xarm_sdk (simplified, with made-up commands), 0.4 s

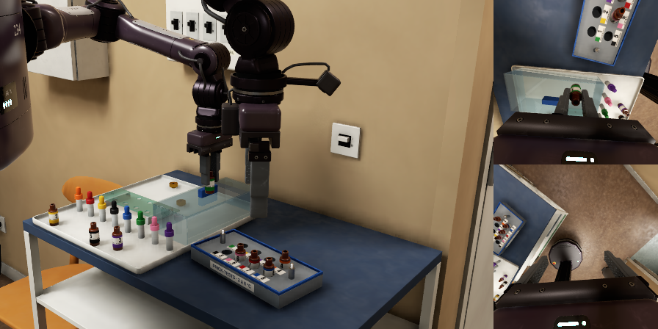R 505 -199 355, 0 0 -100, 0 -100 0, 110. L 440 397 158, 0 0 -100, -66 -75 0, 22. Base. Camera 452 -897 620, 6 95 -31, 100 -5 2
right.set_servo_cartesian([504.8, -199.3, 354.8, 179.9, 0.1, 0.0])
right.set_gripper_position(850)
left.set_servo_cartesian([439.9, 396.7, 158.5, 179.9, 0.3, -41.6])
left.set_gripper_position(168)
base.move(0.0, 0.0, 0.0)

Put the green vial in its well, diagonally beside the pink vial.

right.set_servo_cartesian([504.7, -199.5, 354.8, 180.0, 0.1, 0.0])
left.set_servo_cartesian([494.7, 316.4, 134.4, 180.0, 0.1, -41.7])
left.set_gripper_position(0)
base.move(-0.1, 0.0, 0.0)
